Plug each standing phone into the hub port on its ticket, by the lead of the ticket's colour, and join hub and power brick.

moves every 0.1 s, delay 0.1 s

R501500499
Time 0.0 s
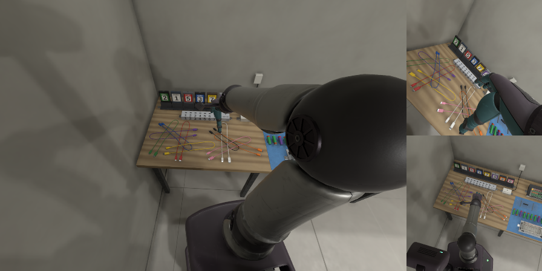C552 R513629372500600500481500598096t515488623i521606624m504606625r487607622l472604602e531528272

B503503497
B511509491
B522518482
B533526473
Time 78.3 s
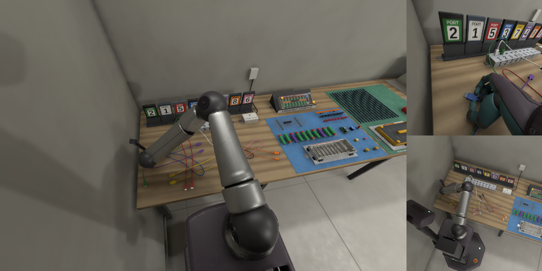C552 R433690374461589525554500584010t518529607i519564607m506544571r490540564l478540556e506587348

R502501498500510501500t500501499i498503501r500500501
R502500498500510500500t500501499i499500500
R502500498500508500500i500499500
R502500498500505500500
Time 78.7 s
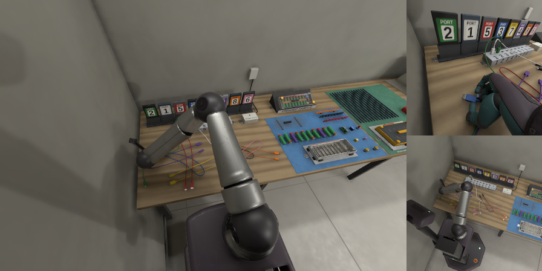C552 R434690374463588528561500580013t517528607i517568608m506544574r490540566l479539560e504588348

hold
Ri500499500
Rr500500501
Ri500499500
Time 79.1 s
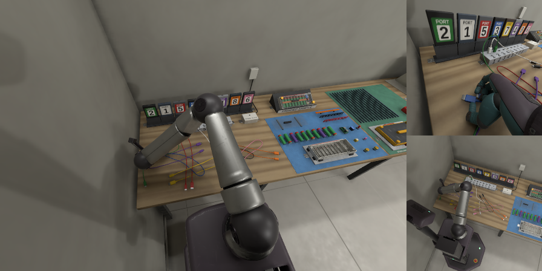C552 R434690373464588530564500577012t517528606i517566608m506544574r490540566l479540560e503589348

hold
Ri500499500
Rt500505500i501494500
R501501499i501495500
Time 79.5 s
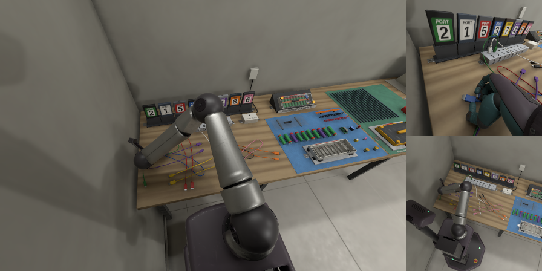C552 R434690373464588530564500577012t517528606i517566608m506544574r490540567l479540560e503589348

R501502500t500501500i500499500
Rt501509496i501492495m500500499r500500498l500500498
Rt502517492i503484491m500500497r500500497
R501502499t502523488i504480488r500500497l501500497
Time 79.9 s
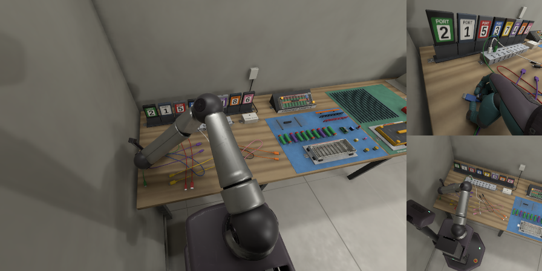C552 R434690374464588530564500577005t518532606i518560606m506543573r490540565l479540559e503589348

R501502499i503483490m500500497r500500497
Rt502522487i502482490m500500497r500500497l501500497
Ri503482490m500500497r500500497
Rt502522486i503481489m500500497r500500497l500500498
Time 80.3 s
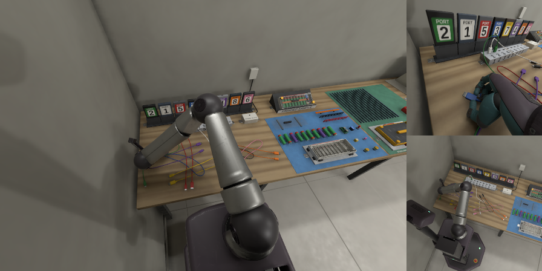C552 R434690374464588530564500577004t518533607i519560606m506544569r490540562l479540556e502589348

Rm500500497r500500497l500500498
hold
Rt502522485m500500497r500501497l500501498
hold
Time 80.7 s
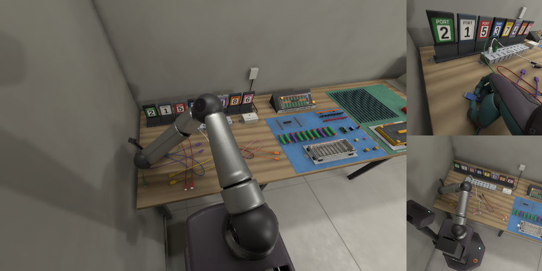C552 R434690374464588530564500577003t518534607i519560606m506544566r490540559l479540554e502589348

hold
Ri504480488m500501499r500501498l500501498
hold
hold
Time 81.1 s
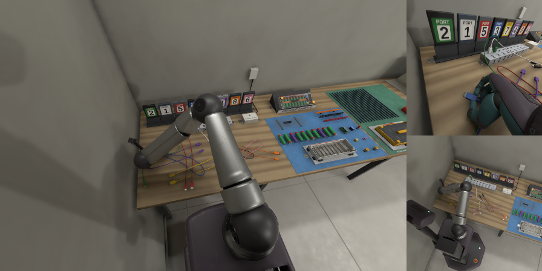C552 R434690374464588530564500577004t518533607i518560606m506544563r490542557l478541551e502589348

Rt502523485r499501499
hold
hold
R501499499
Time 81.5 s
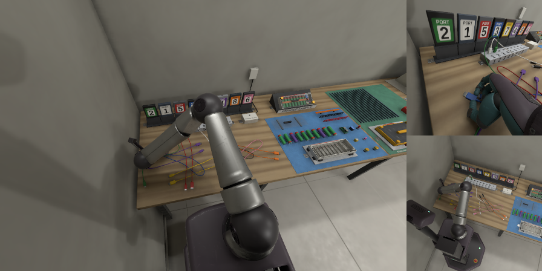C552 R434690374464588530564500577004t518533607i518560607m506545563r490543556l478542551e502589348

R502498499
R504492498499502500500
R507484497499504500500
R514473496499507500500t502522486i504481488m500501499r500501500
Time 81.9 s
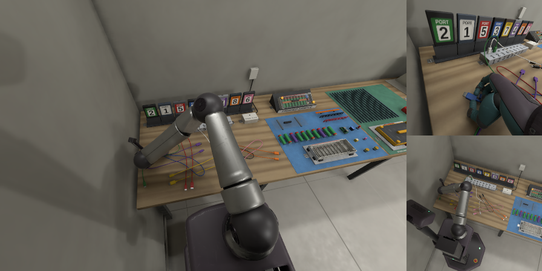C552 R435689373465589530565500576004t518534607i518560607m506545563r490543556l478542551e503588348

R522466495499511499500t501517489i503484491r500501499l500501499
R531462493497516498500t500513492i502488494m500501498
R537460492496520498500t500511494i501490495m500500499
R541461491495523498500t501514492i502488493
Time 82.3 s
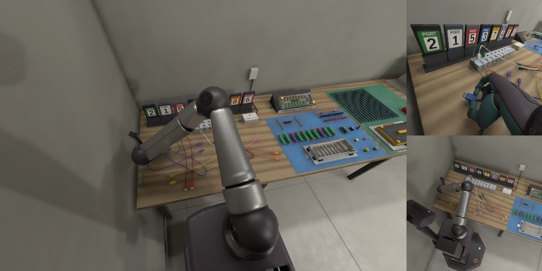C552 R441679372469590532574501568005t518533607i518560608m506546562r490543555l478543550e506582346

R542462490494524498500t502516491i503485492m500499501l501499501e524477495
R540465490493525499500t502518489i503483490r500500501
R538469491493525500500t502520487i502482488m500500501
R536472492492525501500t502522486i503480487
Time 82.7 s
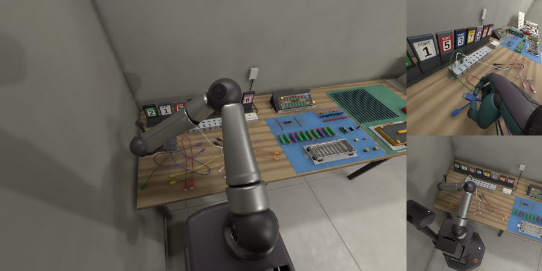C552 R454668369479592533588504547004t518533607i519560608m506545562r490543556l478542551e514574344

R534475493492524501500t503523485i504479486
R531479494491524502500
R528482494490524503500i504479485
R525486495490524504500t503522486i505480487
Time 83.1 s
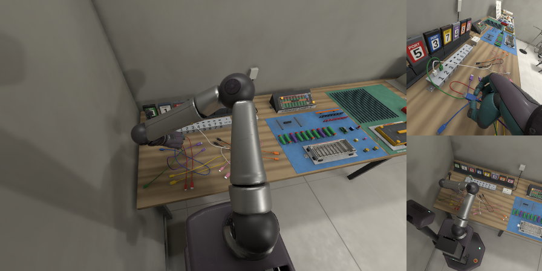C552 R464661367485594530597508521004t518533607i518560608m506545563r490543556l478542551e521569343

R522488495490523505500t502518489i504484490m500500499r500501499l500501499
R521491497489523505500t501513492i503488493r500501498
R519493497489522506500t500511493i502490494r500500499
R517496498489522507500e524508504
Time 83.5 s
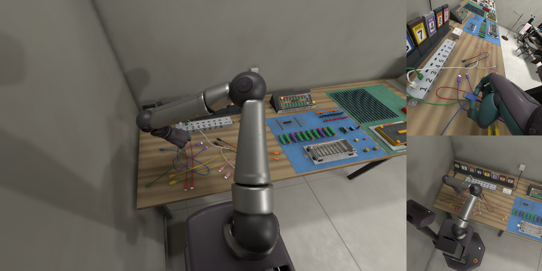C552 R471657365487597522599514495004t518533607i519560608m506545562r490544555l478543550e528568342

R515498499489522508500t501511494l500499501
R513500499489522509500
R512501500488521509500
R510502500489521510500
